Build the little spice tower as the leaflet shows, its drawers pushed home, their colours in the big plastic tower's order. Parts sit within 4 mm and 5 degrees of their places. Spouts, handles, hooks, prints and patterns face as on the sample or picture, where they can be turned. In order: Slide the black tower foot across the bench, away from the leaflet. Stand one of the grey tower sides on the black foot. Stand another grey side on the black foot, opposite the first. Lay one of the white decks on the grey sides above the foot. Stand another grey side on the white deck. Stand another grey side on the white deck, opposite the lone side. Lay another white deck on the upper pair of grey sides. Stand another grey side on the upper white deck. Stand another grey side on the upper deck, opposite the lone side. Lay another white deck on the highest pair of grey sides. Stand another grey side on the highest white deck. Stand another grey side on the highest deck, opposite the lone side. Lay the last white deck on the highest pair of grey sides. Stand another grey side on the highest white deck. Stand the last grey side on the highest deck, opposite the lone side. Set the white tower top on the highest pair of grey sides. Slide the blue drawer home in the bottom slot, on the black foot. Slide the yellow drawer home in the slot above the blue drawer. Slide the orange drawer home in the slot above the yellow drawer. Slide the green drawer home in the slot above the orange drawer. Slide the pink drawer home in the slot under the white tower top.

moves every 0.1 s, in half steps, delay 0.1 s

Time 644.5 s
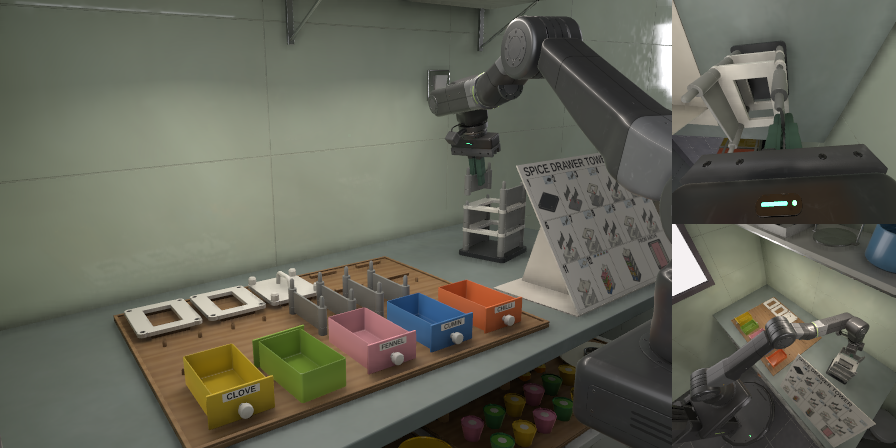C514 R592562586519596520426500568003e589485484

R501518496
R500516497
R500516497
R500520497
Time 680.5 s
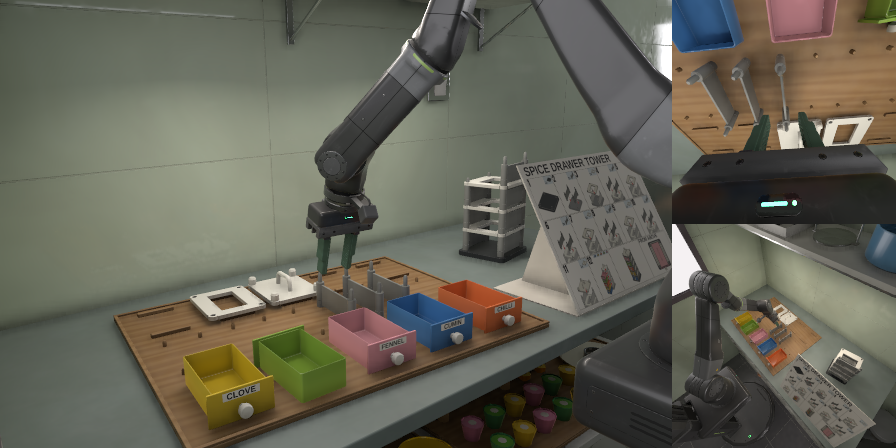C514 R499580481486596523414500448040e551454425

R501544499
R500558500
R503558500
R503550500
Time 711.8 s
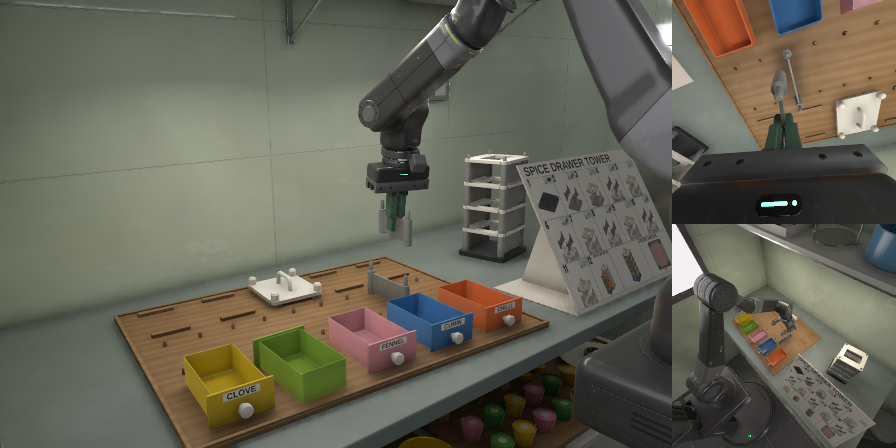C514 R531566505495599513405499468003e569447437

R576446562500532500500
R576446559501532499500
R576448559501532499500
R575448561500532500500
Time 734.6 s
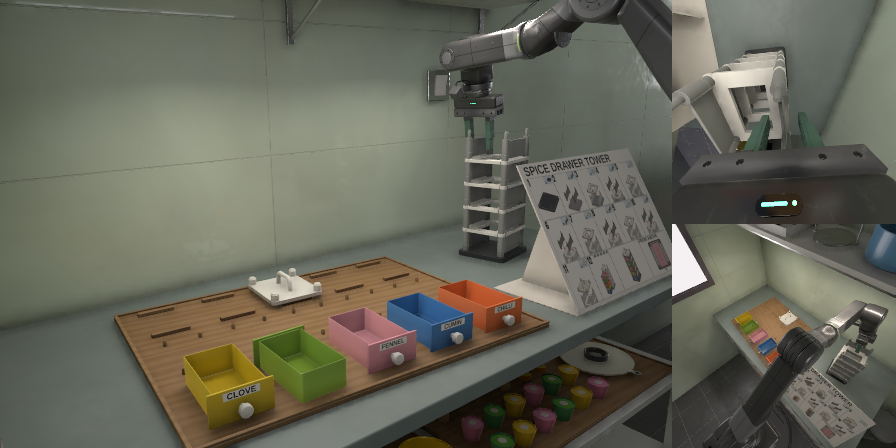C514 R592538586512599512427500568040e622462495

hold
hold
hold
R500470497
R500442497
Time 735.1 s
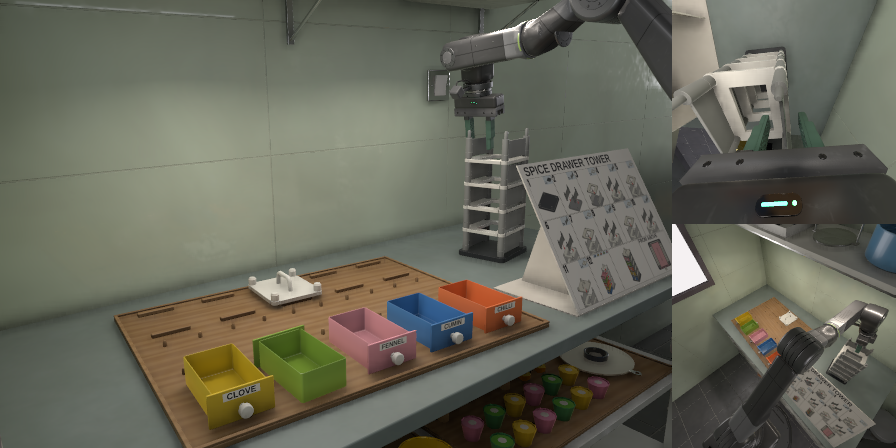C514 R593537586512599512427500568040e622462495

R498426496
R491428492
R461450474501496499500
R429476458503492497500
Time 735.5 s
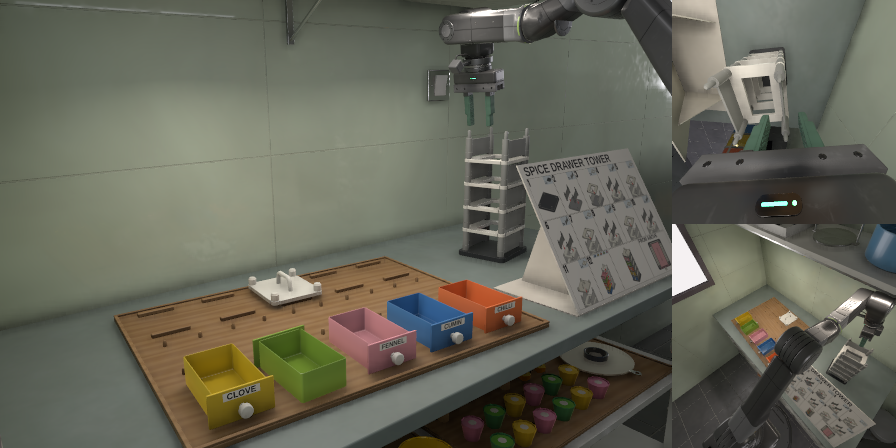C514 R591522585511599513427500568040e622460494

R411492449504488496500
R408502446507482496500
R408508446508478494500
R411508446510476493500
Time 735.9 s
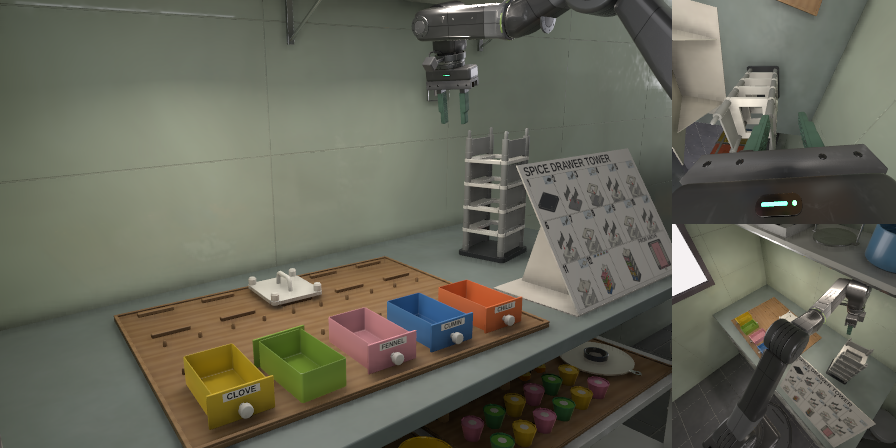C514 R571521574513598518419500559040e615460487

R409514447511474494500
R411516449510474495500
R411518449511472497500
R411522449513470495500
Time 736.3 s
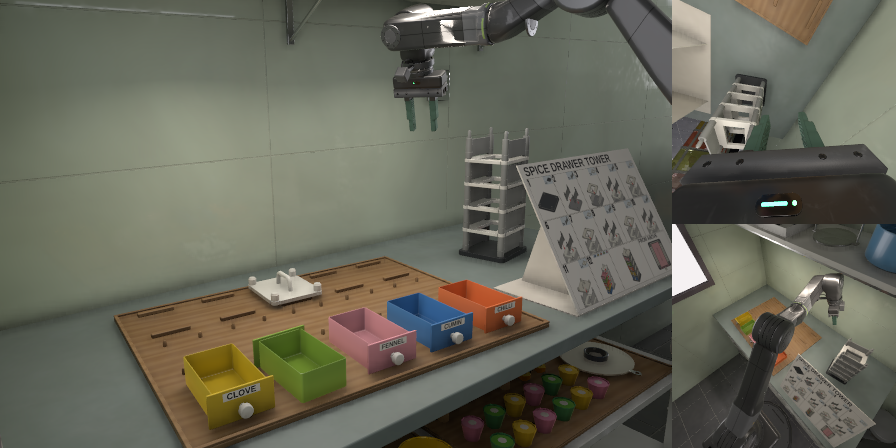C514 R550524563513595528409500542040e605461479

R412524447513470495500
R415528447514470497500
R418534447513470498500
R421540447514470500500
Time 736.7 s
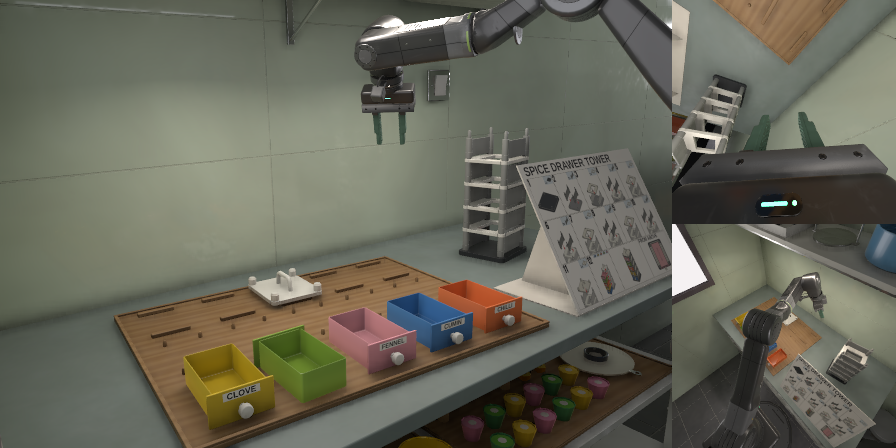C514 R530531551509591540402500520040e597463471

R426548447514470500500
R429552444514470500500
R429552444513470501500
R428550443514470502500
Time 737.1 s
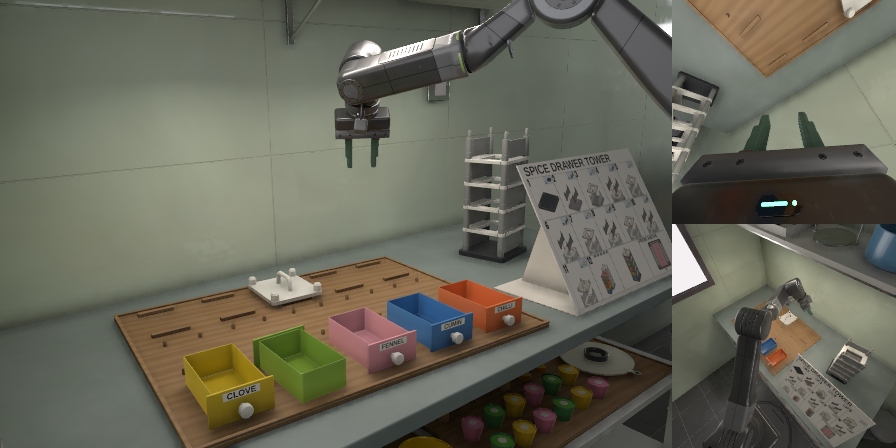C514 R513542539499586551400501497040e590467463

R426546444513470504500
R423544444513470504500
R421544444513472504500
R419546446511474505500
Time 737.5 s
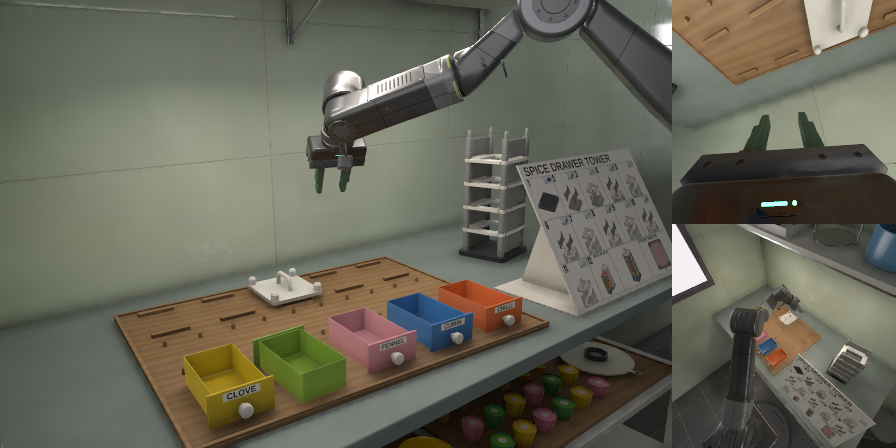C514 R496553527485580558403500475040e583472456

R422550449511474505500
R426554453510474504500
R435562458509478505500
R447566466507482507500
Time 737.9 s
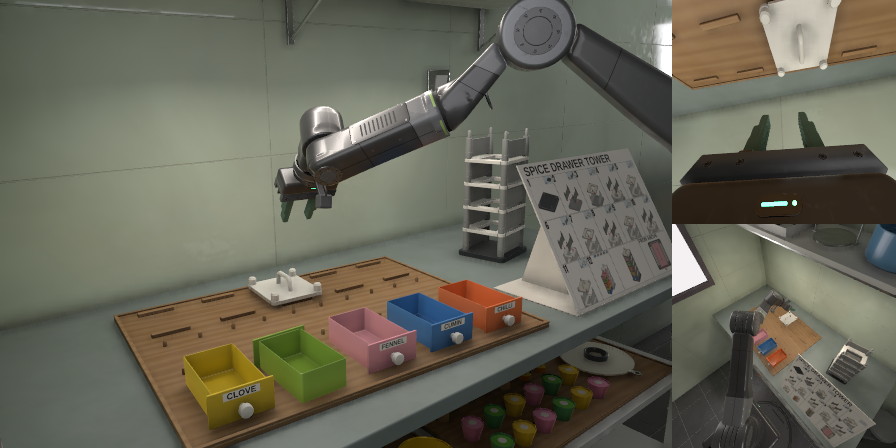C514 R478565515471575560410500456040e574483451

R467556480504486504500
R487542490503490503500
R498520496
R503506500
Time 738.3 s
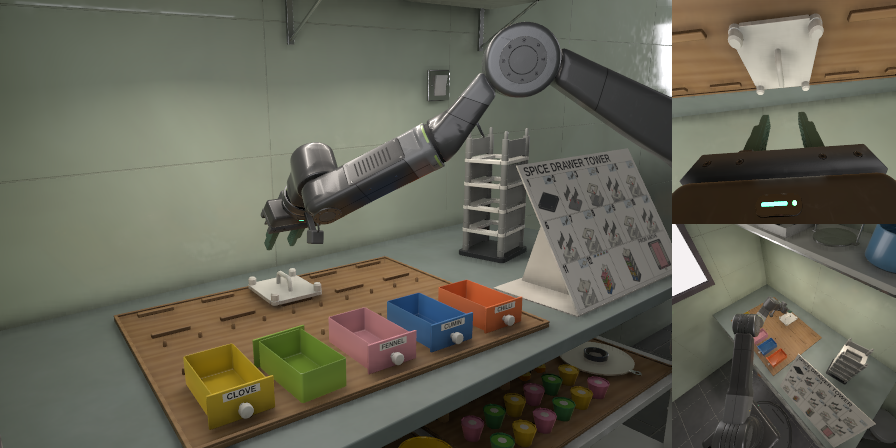C514 R471577511464572559414500448040e569492450

hold
hold
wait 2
R506496500
R507494501
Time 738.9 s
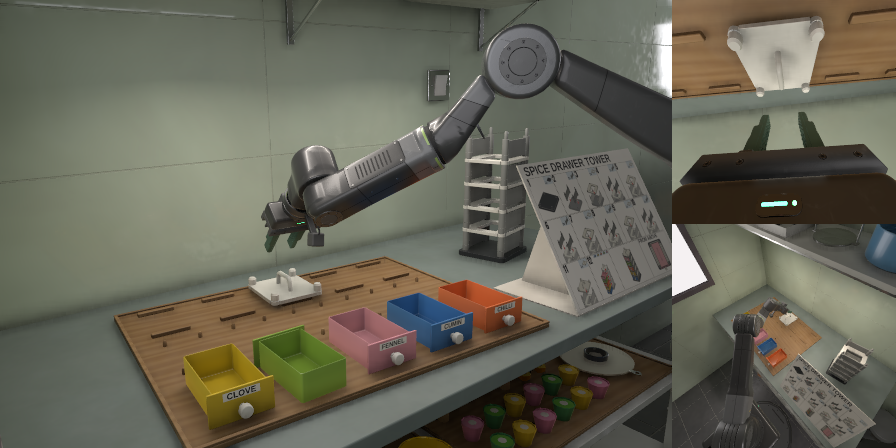C514 R471577511464572559414500448040e569493450

R504496501
hold
hold
hold
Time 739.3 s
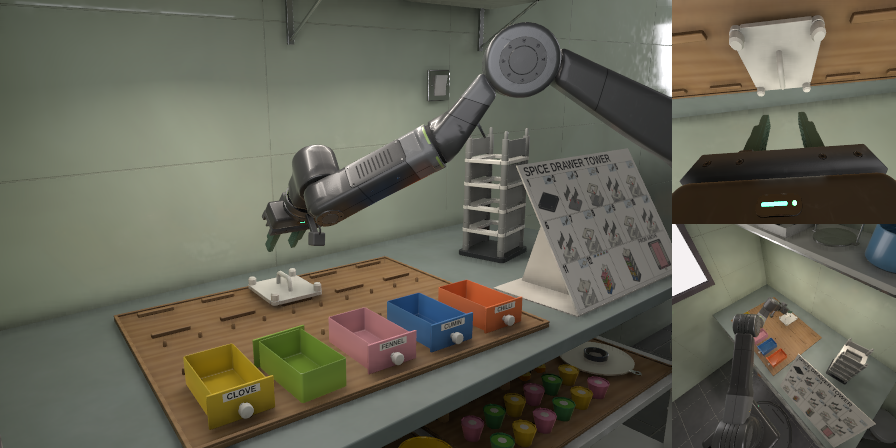C514 R472577512464572559414500448040e569492450

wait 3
R503514500
R503534500
R503546500
R503546497
R504542498
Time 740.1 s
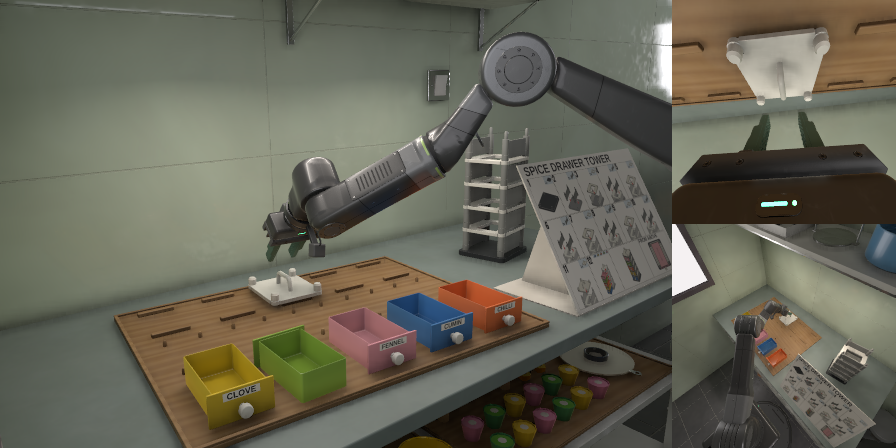C514 R472583512464572559414500448040e568496451

R503536500
R503530500
R503522500
R503512500
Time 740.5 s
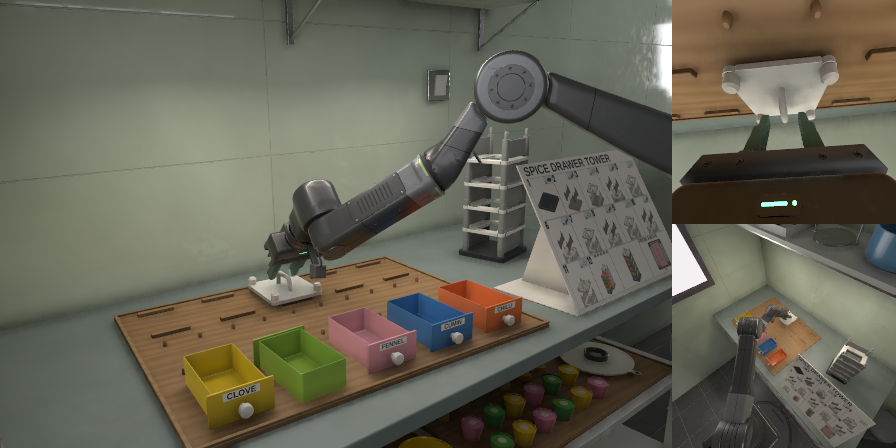C514 R472592512464572559414500448040e566501451

hold
hold
R503496500500500500460
hold
hold
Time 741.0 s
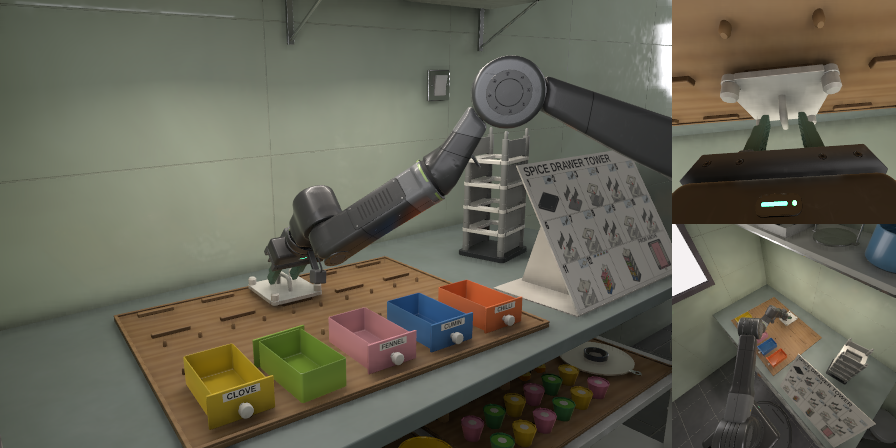C514 R472594512464572559414500448040e565503451

hold
hold
hold
hold
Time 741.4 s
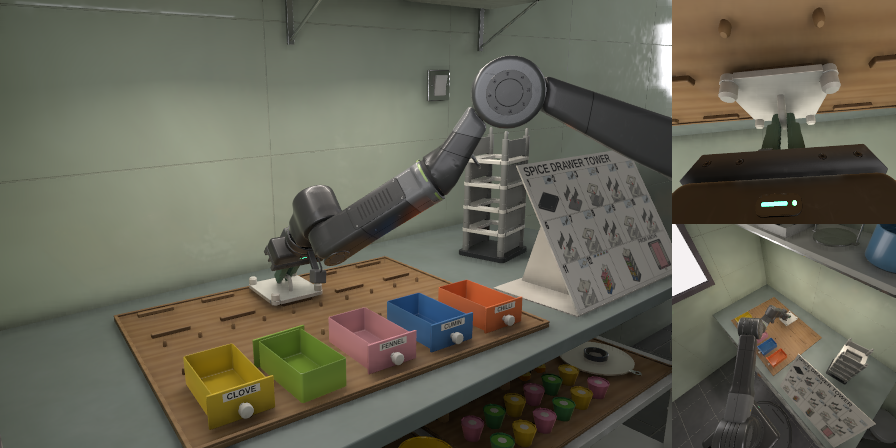C514 R472594512464572559414500448008e565503451

hold
R504470498
R509440503
R527418512500504500500
R550414525500508500500
R566416535500514500500
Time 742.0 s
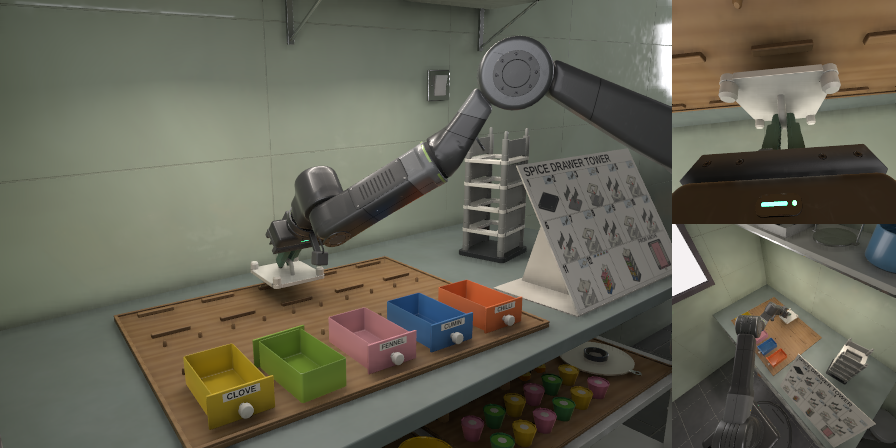C514 R474584513465572560414500449008e569494451

R578424540500518500500
R582432541500520500500
R586436546501522499500
R586440546501524499500
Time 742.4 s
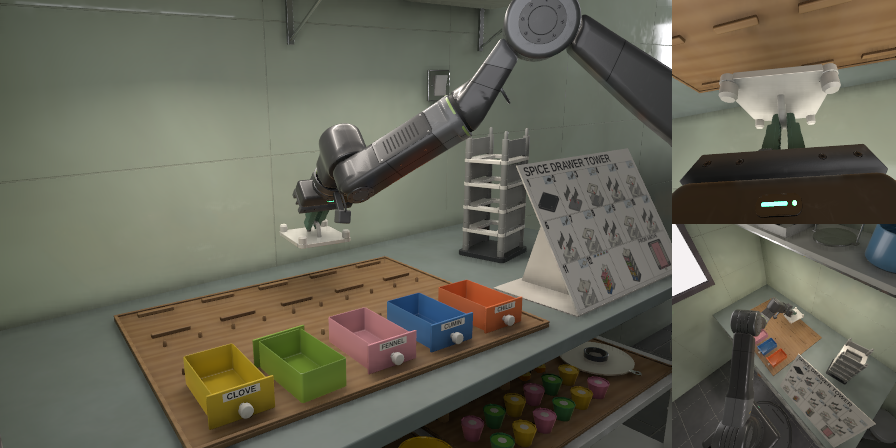C514 R490567521472572563408500460008e578477454

R588442547500526500500
R588442547500526500500
R589442546500526500500
R589444546500526500500
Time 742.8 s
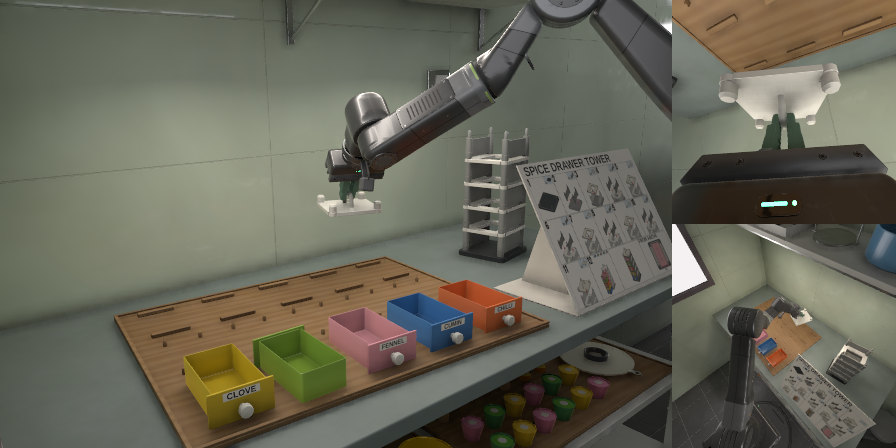C514 R509554532485572568402500478008e588466457

R591444547500528500500
R591444547500528500500
R590444544501528499500
R590442544501530499500
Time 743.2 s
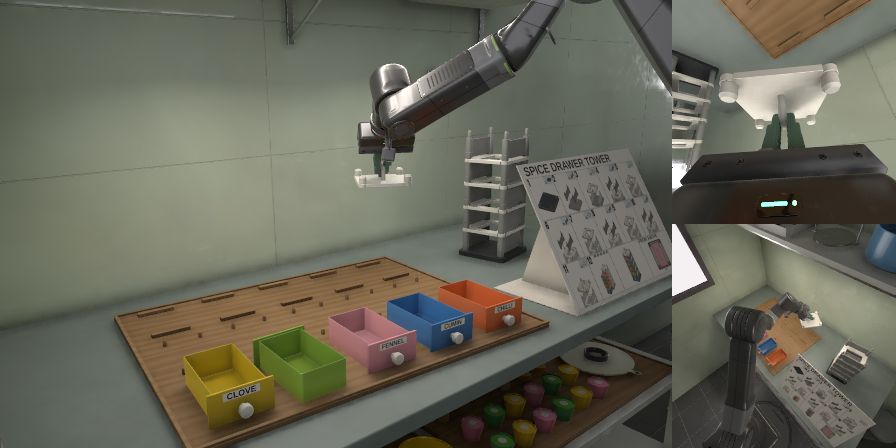C514 R528542542499572569400500498008e598457460

R588442544500530500500
R588440544500528500500
R586438543500528500500
R586438543500528500500
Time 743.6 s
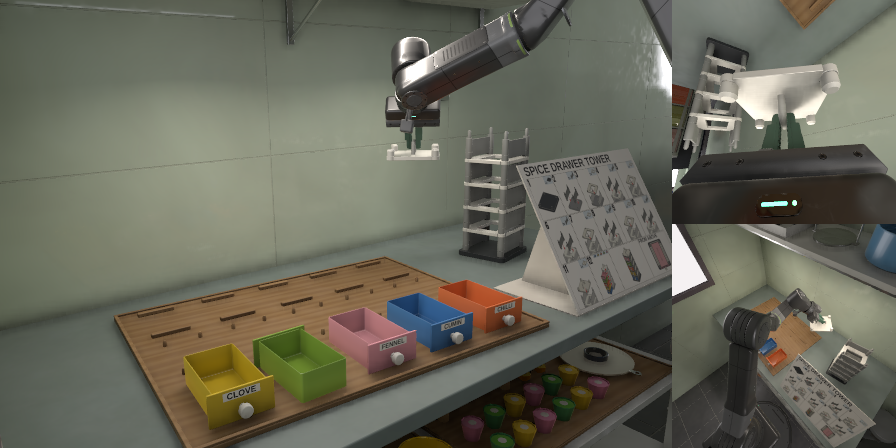C514 R548530552514572568402500520008e607451462

R586438543501528499500
R588442544501526499500
R589448546500526500500
R592452545501526501500
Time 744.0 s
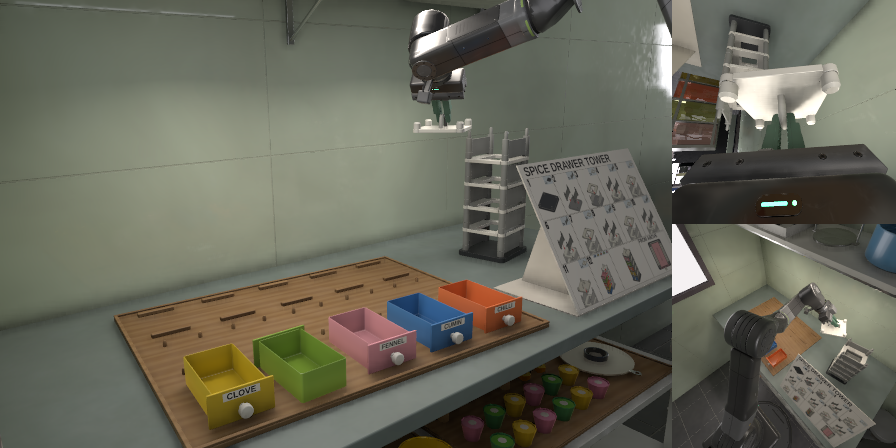C514 R567517562528572563408500540008e614448466

R595460545501524499500
R598470548501522499500
R596482550500522500500
R592500545500520500500
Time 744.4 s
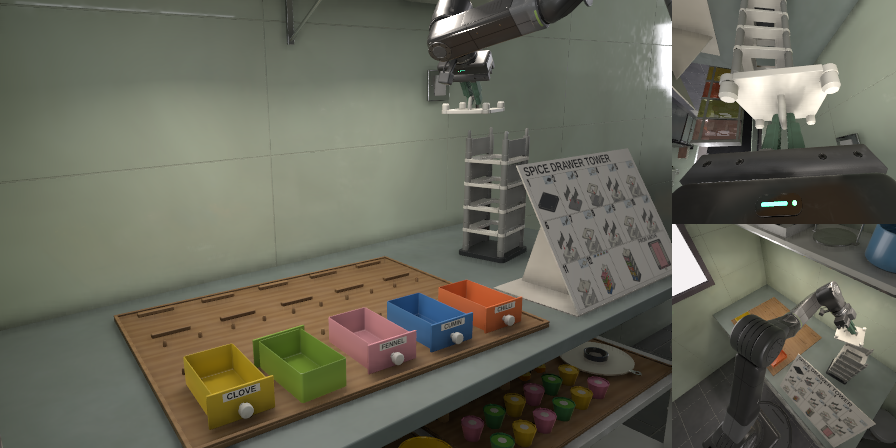C514 R587508573539572557418500557008e621446471

R580520540500516500500
R555532527501512499500
R526534511501508499500
R508520500500504500500
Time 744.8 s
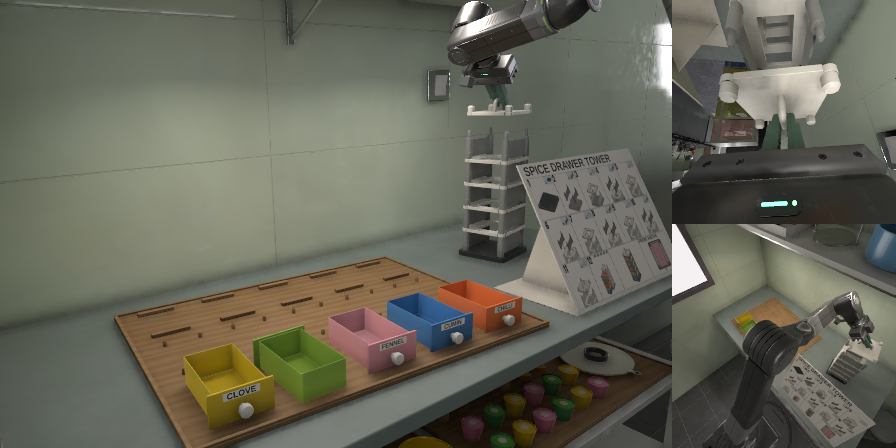C514 R604512582546572552426500567008e625448477

R503504497
hold
hold
hold
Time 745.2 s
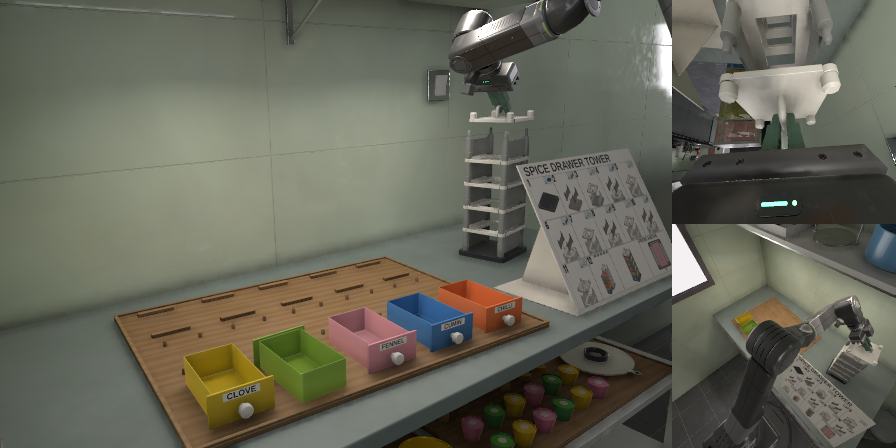C514 R605515582547572551427500568008e625448478

hold
R500498497
R498500496
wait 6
R493506490
R487514482501500501500
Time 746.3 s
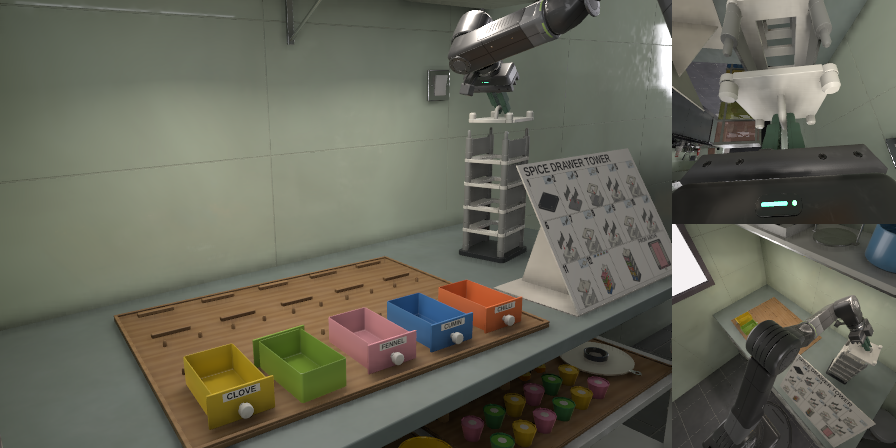C514 R605515582547572551427500568008e625448478

R490520485
R498520493
R501520499
R501518499
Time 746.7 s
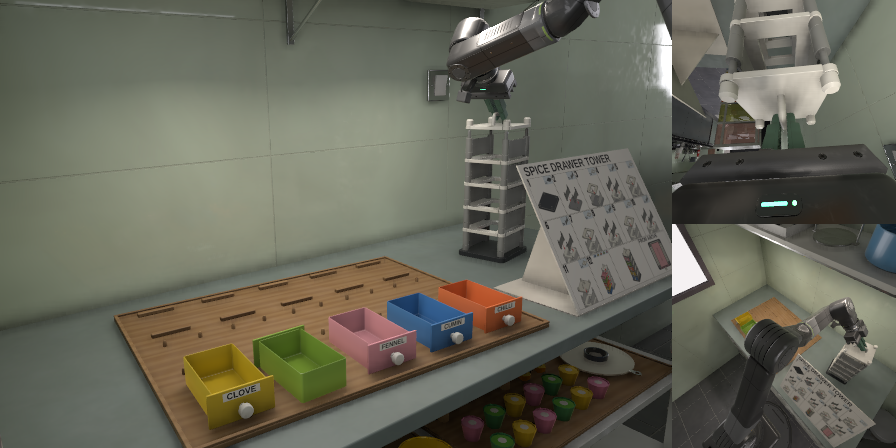C514 R603519579547572551427500568008e623449478

R501518499
R501520499
R501522499
R501520499
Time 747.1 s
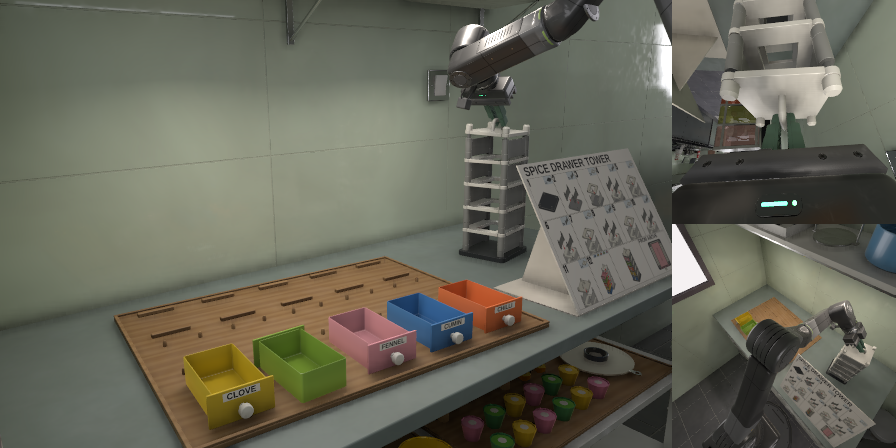C514 R603523580547572551427499568009e623449478

R501512499
hold
R501506499
R503502500
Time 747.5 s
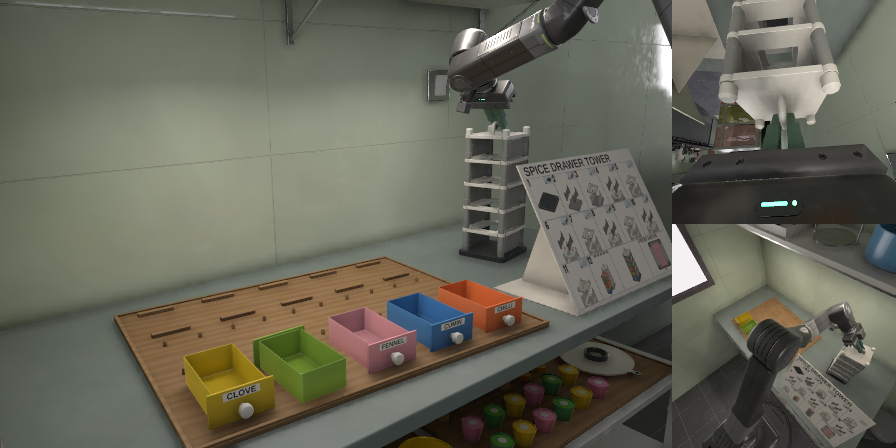C514 R603524580547572551427499568008e622450479

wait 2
R501500499499500501532
hold
R501498499
hold
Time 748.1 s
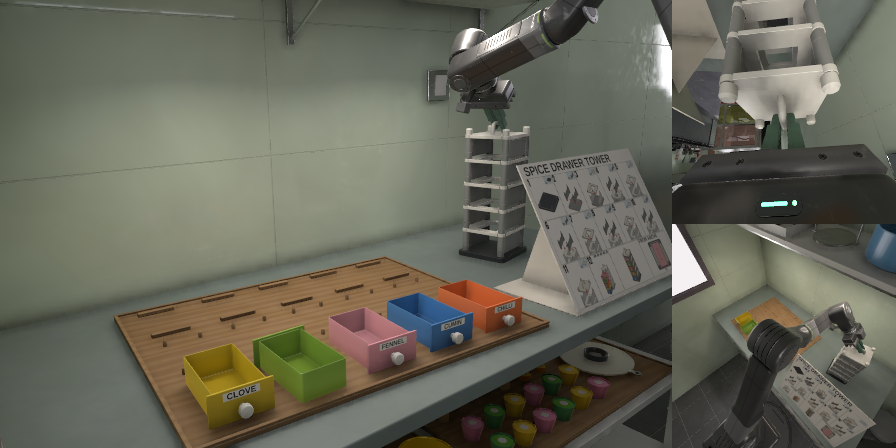C514 R603524580547572551427499568010e622450479

R503496497
R503496497
hold
hold
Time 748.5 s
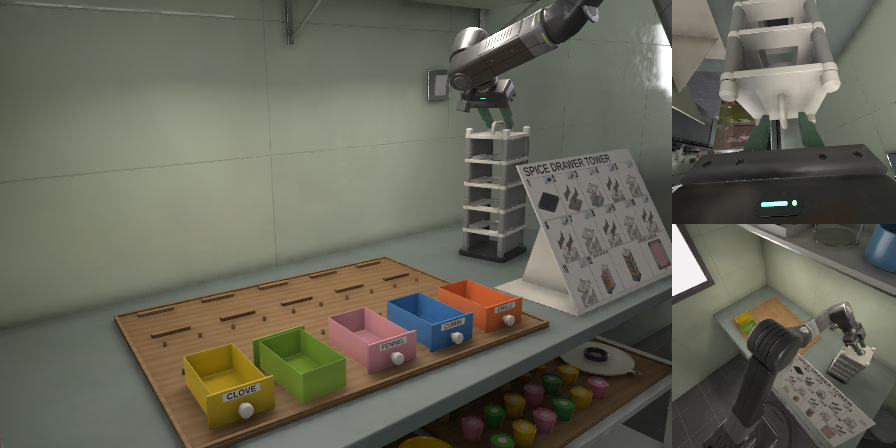C514 R603524580547572551427499568040e623449479

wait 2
R501470499
R501442496
R495434476
R485440455500498500500
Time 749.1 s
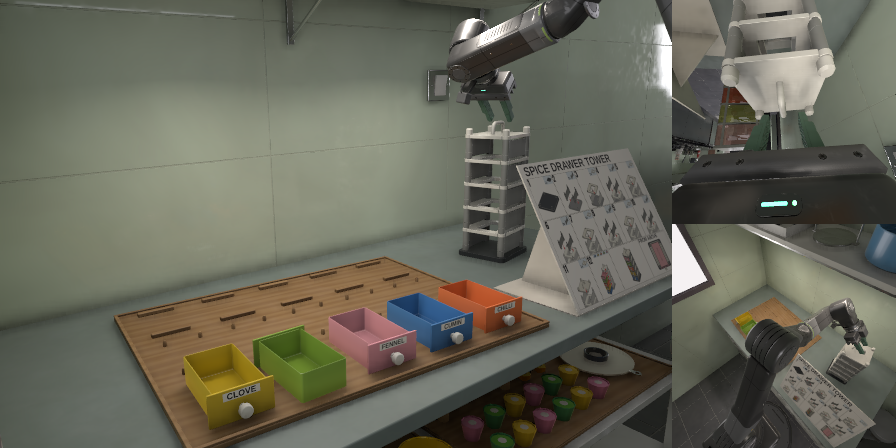C514 R603518579547572551427499568040e624448477

R474462429497490500500
R466486408496484502500
R462506398497480503500
R460518399496478504500
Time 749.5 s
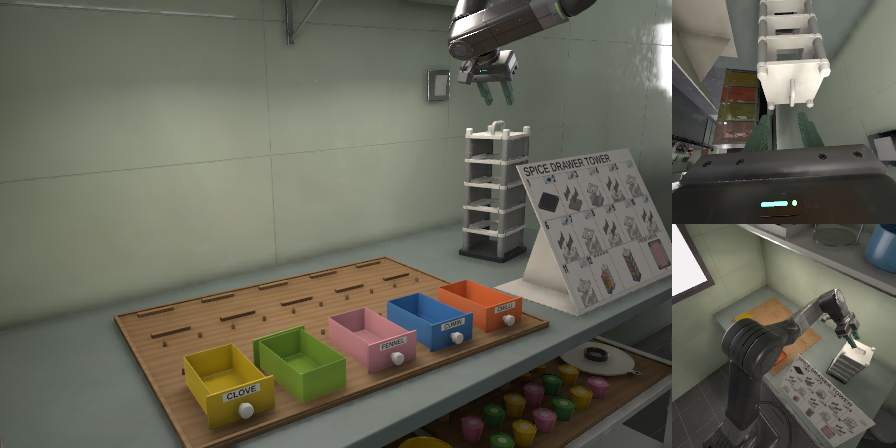C514 R597510565543573553422500563040e627441466

R462526401494478503500
R463530402494478503500
R462534403493476504500
R462536403492474503500
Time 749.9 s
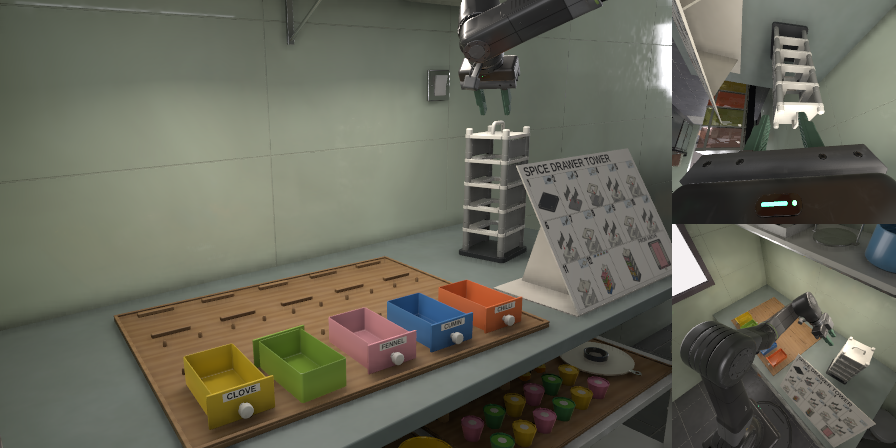C514 R588515543531576557413500549040e632435453

R465538403492472503500
R463540405493472504500
R463542405492472503500
R462544406492472500500
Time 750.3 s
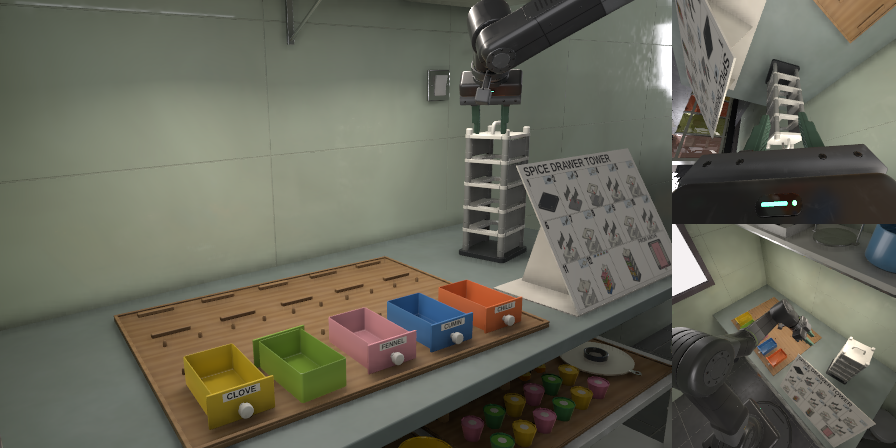C514 R579524522517579558404499529040e635433443

R463548408493472502500
R466550408492470503500
R466552408490470502500
R465554409492472500500
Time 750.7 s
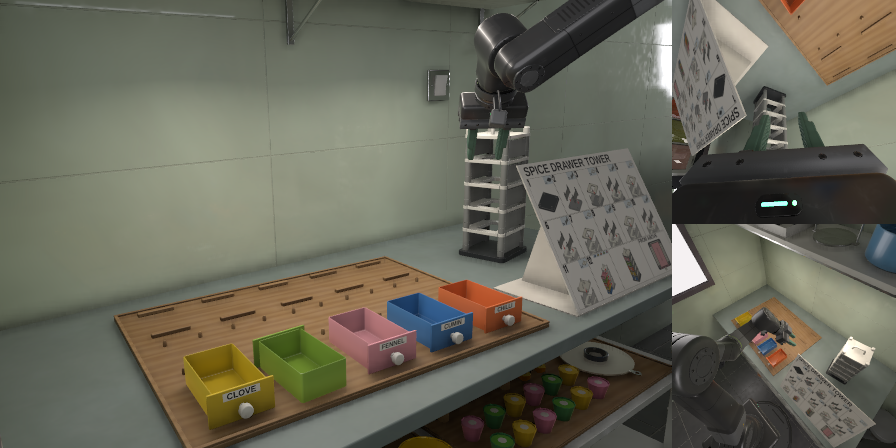C514 R571534501504582556400500507040e636432437

R465556412492472500500
R468558412492472500500
R468558412493472499500
R468560412491472497500
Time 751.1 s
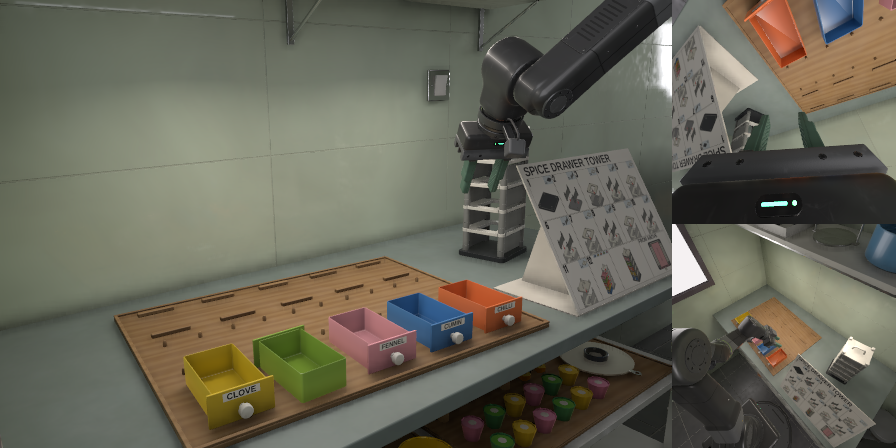C514 R563547481492585551401500486040e631433432

R466562413491474497500
R468564415493474499500
R469568416493476499500
R471570420493478499500
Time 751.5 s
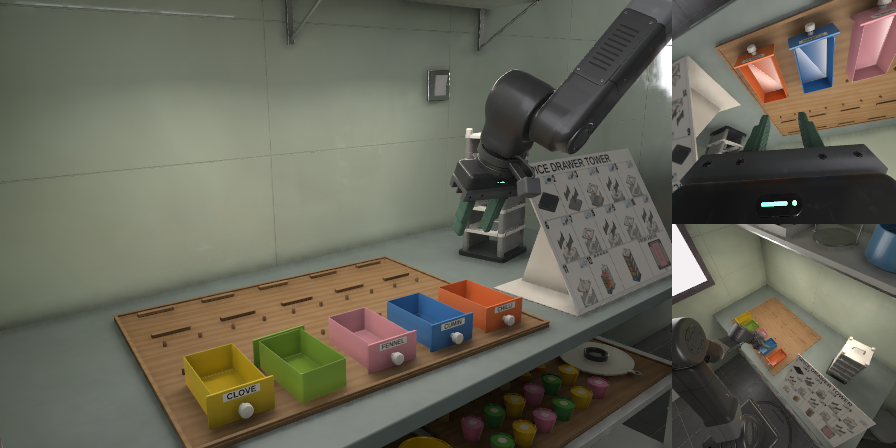C514 R556560461484588545406501466040e621437426

R472572430493480499500
R477572440493482499500
R486562459496486499500
R494544480497490500500
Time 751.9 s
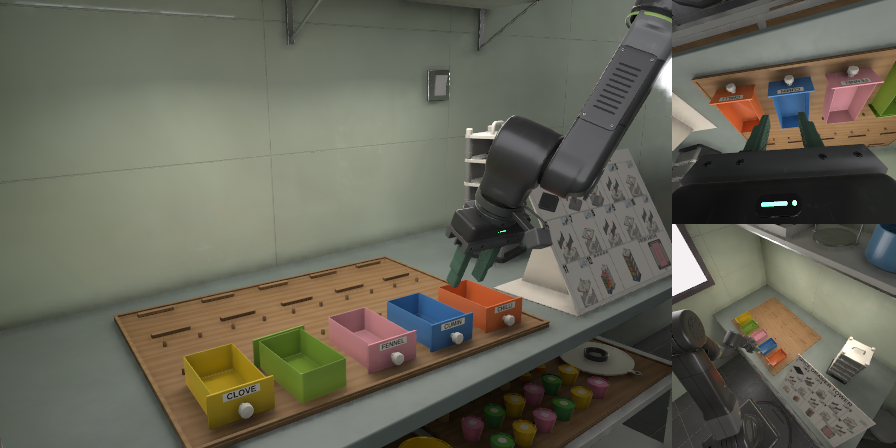C514 R550576445479590538412500452040e608445420

R498522493
hold
R503500500
hold
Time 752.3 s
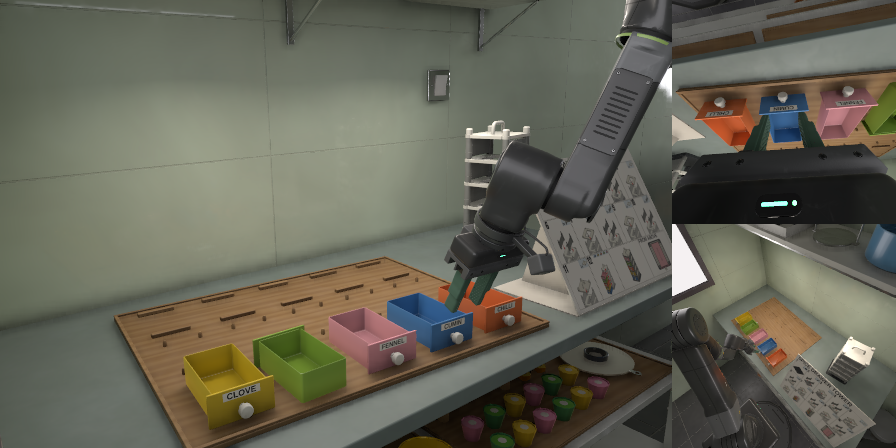C514 R549583442478591536415500448040e603448419

hold
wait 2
R502498504
hold
hold
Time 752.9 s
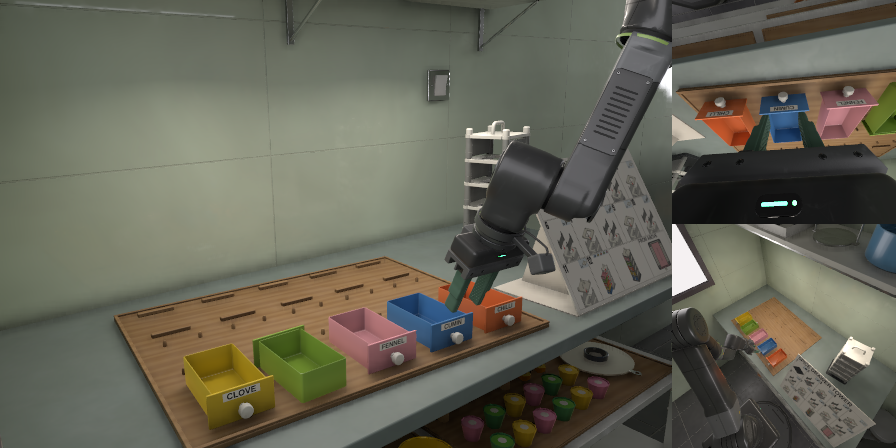C514 R549583442478591536415500448040e603448419

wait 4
R502518504
R499538507
R497546509
R496546507
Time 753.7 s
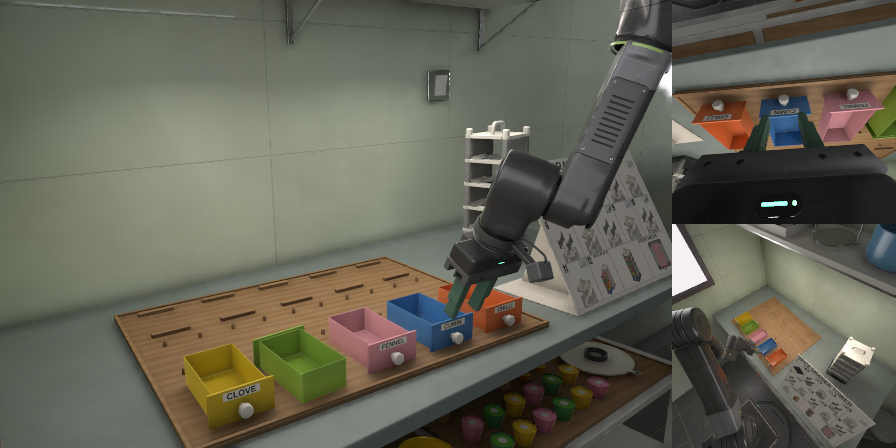C514 R549587443478591536415500448040e599451420

R499542507
R499536504
R500532503
R500526503
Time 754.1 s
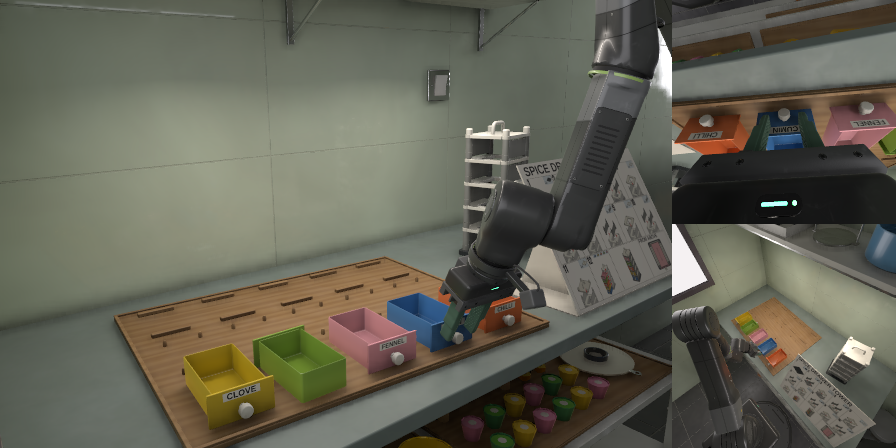C514 R548596444478591536415500448040e591458422

R502514504
R501504501
hold
hold
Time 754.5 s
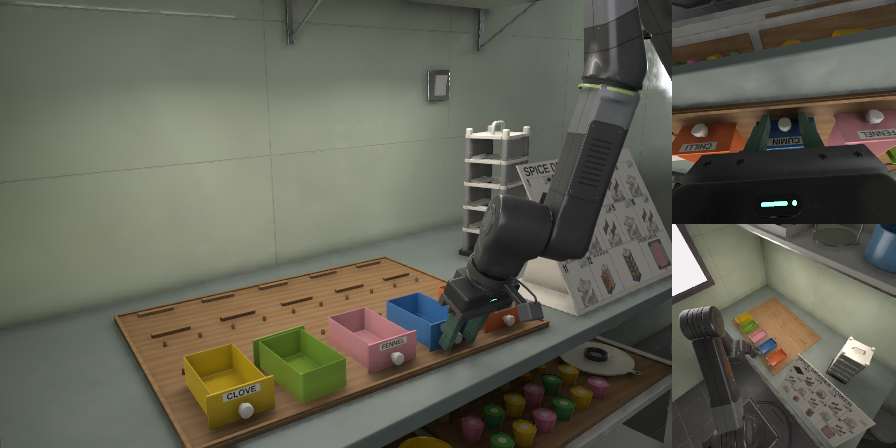C514 R547600445478591536415500448040e588461424

R503498500500500500460
hold
hold
hold
hold
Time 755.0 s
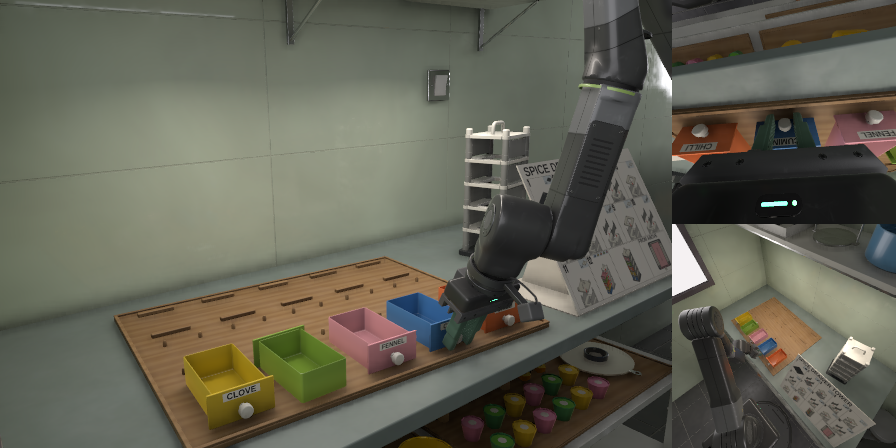C514 R547600445478591536415500448017e588461424

hold
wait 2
R501478501
R499454504
R496432519500502500500
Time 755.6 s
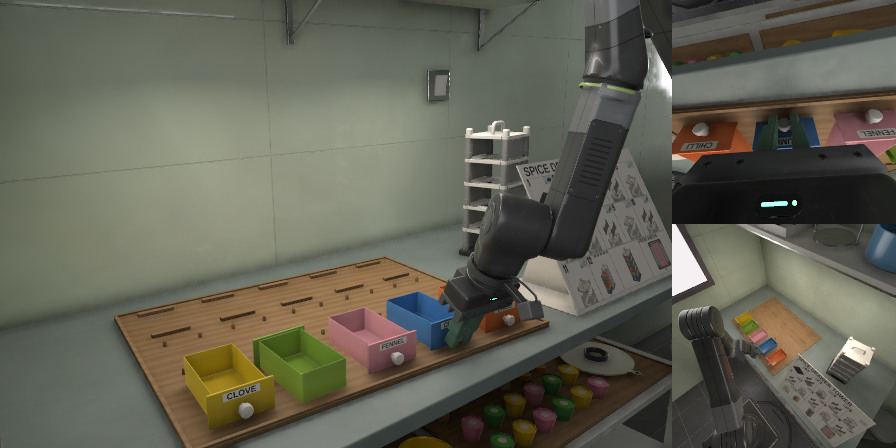C514 R547599445478591536415500448016e589459423

R490420537501506501500
R486414556503516500500
R485414566501522499500
R489420572500526500500
